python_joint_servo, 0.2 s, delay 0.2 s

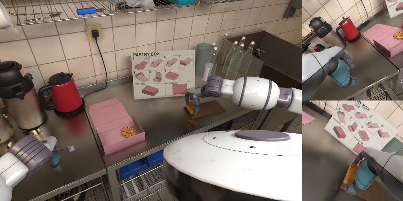R joints 114 77 -94 117 55 -62 59, 690 -417 966, 1 -1 -100, 99 -16 1, 52, tips 21 9 153, 22 108 154, 9 55 81. L joints 135 78 -109 134 59 -67 63, 599 315 1026, 0 0 -100, -100 -1 0, 37, tips 21 -29 153, 29 -87 154, 6 -87 154. Torso joints 442. Base. Camera 75 191 1700, 67 -37 -64, -46 -89 3
right.servo_j([1.986, 1.349, -1.636, 2.040, 0.951, -1.080, 1.023])
right.gripper.move(0.052)
right.move_thumb(0.021, 0.009, 0.153)
right.move_index(0.022, 0.108, 0.154)
right.move_middle(0.009, 0.055, 0.081)
left.servo_j([2.356, 1.370, -1.901, 2.331, 1.037, -1.167, 1.092])
left.gripper.move(0.037)
left.move_thumb(0.021, -0.029, 0.153)
left.move_index(0.029, -0.087, 0.154)
left.move_middle(0.006, -0.087, 0.154)
torso.move(0.442)
base.move(0.000, 0.000, 0.000)

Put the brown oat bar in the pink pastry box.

right.servo_j([2.024, 1.181, -1.653, 2.116, 0.891, -1.240, 1.246])
right.gripper.move(0.037)
right.move_thumb(0.022, 0.015, 0.153)
right.move_index(0.022, 0.102, 0.154)
right.move_middle(0.009, 0.055, 0.080)
left.servo_j([2.358, 1.371, -1.900, 2.331, 1.039, -1.167, 1.091])
left.move_thumb(0.021, -0.030, 0.153)
left.move_middle(0.006, -0.086, 0.154)
torso.move(0.441)
